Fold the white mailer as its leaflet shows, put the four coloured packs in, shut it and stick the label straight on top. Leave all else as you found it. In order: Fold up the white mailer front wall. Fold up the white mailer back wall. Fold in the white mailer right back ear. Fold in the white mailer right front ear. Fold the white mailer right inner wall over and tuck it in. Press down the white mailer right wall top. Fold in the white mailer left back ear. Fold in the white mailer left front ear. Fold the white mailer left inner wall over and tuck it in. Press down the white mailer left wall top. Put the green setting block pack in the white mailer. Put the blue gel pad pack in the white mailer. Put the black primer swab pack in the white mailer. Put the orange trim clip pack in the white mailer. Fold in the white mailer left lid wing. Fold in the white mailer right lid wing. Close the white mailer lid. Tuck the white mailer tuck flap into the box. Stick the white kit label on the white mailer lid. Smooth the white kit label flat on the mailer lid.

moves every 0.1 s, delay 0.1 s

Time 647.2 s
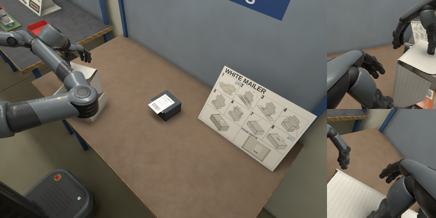C551 R386677470493599487546514588084t517496623i528596625m506597624r483597621e427641377 L358691485542575450415515450052t517487624i527419625m506418624r484418621e233638473

L500507507519501501500t500494500i500504500m500503500r500502500
L501507507519501501500t501500500i500501500m500501500
L500507506518501502500t500501500r500501500
L501507507518501502500t500503500i500499500m500501500r500501500
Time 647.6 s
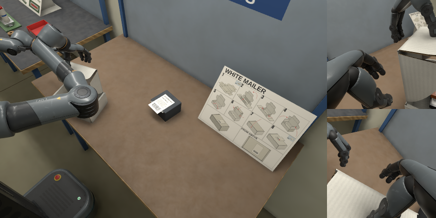C551 R386677470493599487546514588084t517496624i528596625m506597624r483597621e427641377 L358694489540587472414525457044t517482624i526423625m506420624r484420621e232639472

L501508507519501502500
L501506505514500501500
Lm500501500
Rt500504500 L500501501502500500500
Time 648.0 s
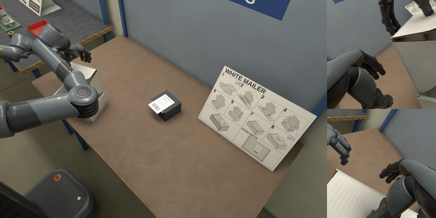C551 R386677470493599487546514588084t517496624i528596625m506597624r483597621e427641377 L358697493537593494413533464047t517485624i526422625m506421624r485421621e232647470

hold
hold
L502501500499501499500t500499500
L509508496498507498500t500497500i500501500r500502500
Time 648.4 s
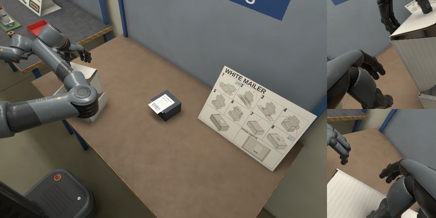C551 R386677470493599487546514588083t517497623i528596625m506597624r483597621e427641377 L357697493537593495413533465047t517485624i526422625m506421624r485421621e231648470

L517516493497513497500t500491499i500504500m500502500r500504500
L517516495497513497500t500499500i500501500m500501500
Rt499502501 L512511497498510497500t501490498i500506499m500504499
L509508498499507498500t500502500i500501500m500502500
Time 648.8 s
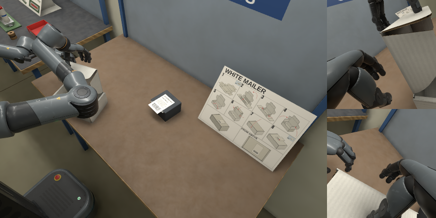C551 R386677470493599487546514588083t517497623i528596625m506597624r483597621e427641377 L363702490539591486410536477040t517480623i526424625m506423624r485424621e238645475

L508508498499507498500t500496500i500503500
L509510498499507498500t499504501i500499501m500499501r500502500
L512511497499507498500t500497500i500502500m500501500e517508506
L515513492497509499500t500502500i500501500m500503500
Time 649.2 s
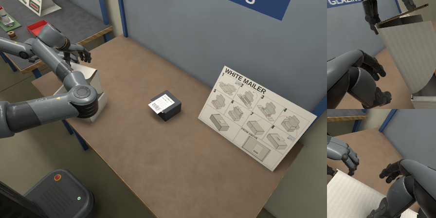C551 R386677470493599487546514588083t516497624i528596625m506597624r483597621e427641377 L367706489541589480409539486036t517477623i526427625m506424625r485425621e246637480

L515512492497511498500t500501500i500502500m500502500r500502500
L520515489497513497500t500499500r500501500
L528518485497516497500t500494499i500503499r500502500
Rt500503500 L533520480496517497500t500500501i500501500
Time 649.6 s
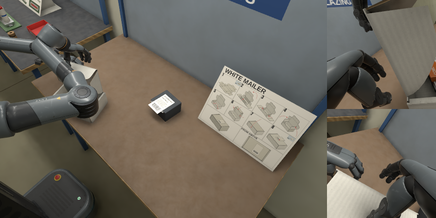C551 R386677470493599487546514588083t516497624i528596625m506597624r483597621e427641377 L374711485541586470409542499034t517478623i526428625m506426625r485428621e252652479

L533519479496516496500t500495499i500504499m500503499e544531493
L524514480497511497500t500502501i500499501m500502500
Ri500499500m500499500r500499500 L512508482499506499500t500502500m500502500
R498503496500498500500 L503504486
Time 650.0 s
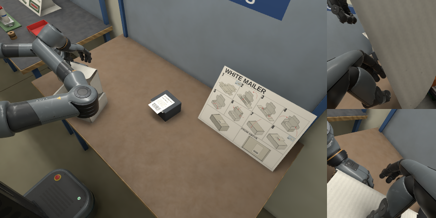C551 R387677470493599487546514588084t517497623i528596625m506597624r483597621e427640377 L387718476537582456414548517028t517474623i526431624m506428624r485429621e269666477

R495506491500495500500t499504500i500497500m500497500 L500501490
R494510485501493499500t500505501i500497501m500498501r500498500 L500501494500500500500
R493512481502493499500t500512501i500493501m500496500r500496500e507504481
R493514479503495499500t500521501i499489501m500494500e506504481
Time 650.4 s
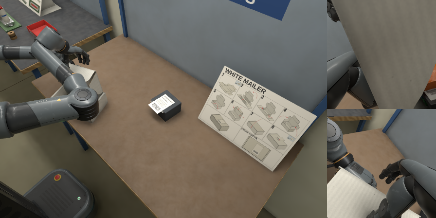C551 R384679466494599487541514590080t517497623i528594625m506594624r483595621e428642374 L387719471536582456414548518032t517477623i526429625m506429624r485429621e269667476

R493516479504497498500t500523500i499489500m500494500r500496500
R492517479507499497500t499513500i500495500m500497500r500495500 Li500501499
R493517479509500496500t498492499i500505499r500497500
R493519479510500496500t499490499
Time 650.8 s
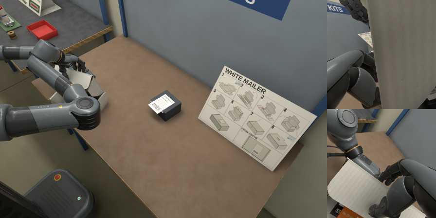C551 R381684457497600493537507593056t518513624i527582625m506588625r484590621e430644366 L387719471536582456414548518032t517477623i526429625m506429624r485429621e269667476

R494520480511500496500t499493499i500502499m500499500r500498500
R494521481512500495500i500499500
R493522482513499494500t499500500i500498500m500498500
R493523483514499494500t499506500i500498500m500499500r501494500
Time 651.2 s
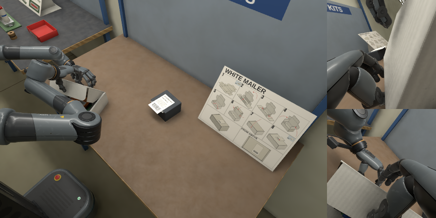C551 R379691450502600507537493593070t517501623i527587625m506588624r484588621e431651356 L387719471536582456414548518032t517477623i526429624m506429624r485429621e269667476

R494522485514500494500t500510501i500496500m500499500e495518477
R496515490509500496500t500511501m500499500
R499507497t500510501i500497500m500498500r500497500
Rt500508500i500498500m500497500 Li500500501
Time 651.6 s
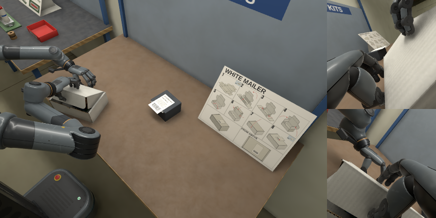C551 R376699443510596526536472589063t517505624i527583625m506586625r484582621e429658347 L387719471536582456414548518032t517478623i526430624m506429624r485429621e269667476

Ri500498500r500498500
R501501501501500500500t500501500i500503500m500501500r500505500
Rm500501500
Rt500502500m500499500r500503500
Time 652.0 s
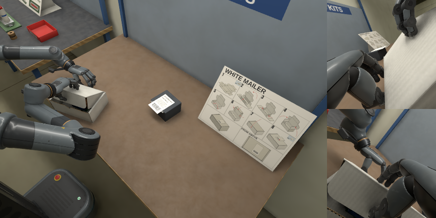C551 R376700443510596527536471589058t517509624i527582625m506584625r484581621e429658347 L387719471536582456414548518032t517477623i526429625m506429624r485429621e269667476

R502506501501500499500i500500501m500499500
R503511500502500499500t500501500i500499500r500498500
R504512500500500500500t500506500i500497500m500499500r501494500 Lt500499500
R504510500498500501500t500508500i500496500 Li500500499
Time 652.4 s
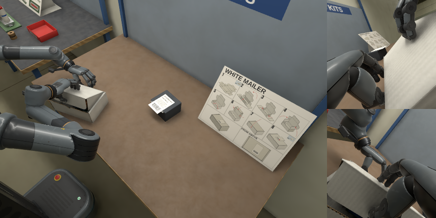C551 R376702443511595528535470589061t517506624i527584625m506584625r484584621e428659346 L387719471536582456414548518032t517477623i526429625m506429624r485429621e269667476

R503507500495500502500i500497500
R503506500492500503500r500499499
R502505501491500503500m500498500r500499499 Lt500501500
R502505501490500503500i500499500r500499500
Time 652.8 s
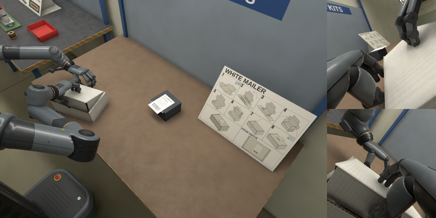C551 R376705443508597522536477590059t517507624i527581625m506584624r485579621e429659346 L387719471536582456414548518031t517477623i526428624m506429624r485429621e269667476

Li500501500
R502502500497500501500t500508500m500499500 Li500501500
R502503500t500510500i500498500
Rt500511500m500498500
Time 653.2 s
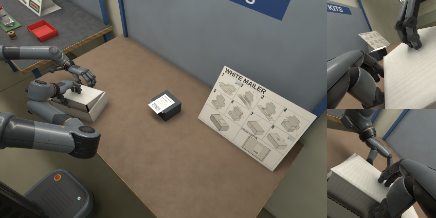C551 R376705443505599514536485592060t517506624i527581625m506584624r485578621e429657348 L387719471536582456414548518032t517477623i526429624m506429624r485429621e269667476

Rt500512500i500496500m500497500r500499500
R501503499495501502500t500510500i500498500m500498500r500501500 Li500502500
R501504497492501503500t500504500i500502500m500501500r499506500
R500504495491500503500t500499500i500505500m500503501r499510500e503492506
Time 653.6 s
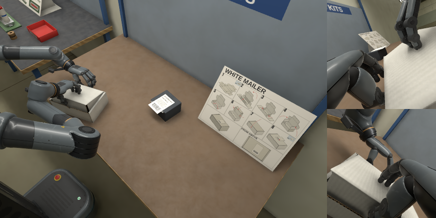C551 R376705442504599513536487592060t517507624i527582625m506584624r485578621e429657348 L387719471536582456414548518032t517477623i526429625m506429624r485429621e269667476

R500504494491500503500i500504500
R499503493492500503500t500496500i501505500m500504501r499506500 Li500501500
R498502493493500503500t500497500i500503500m500502500
R497504494i500502500m500502500r500502500
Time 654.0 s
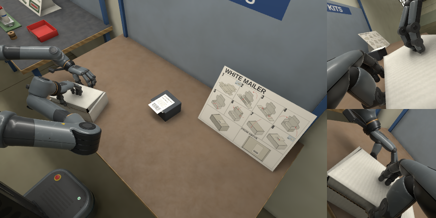C551 R376707440501600502537498593065t517507624i527587625m506589625r484587621e430655350 L387719471536582455414548518032t517478623i526430625m506429624r485429621e269667476

R497506494t500499500i500501500
R497507494500500500500i500501500m500499500r500501500
R498506495t500499500i500501500m500499499r500501500 Li500499500
R499506497m500498499
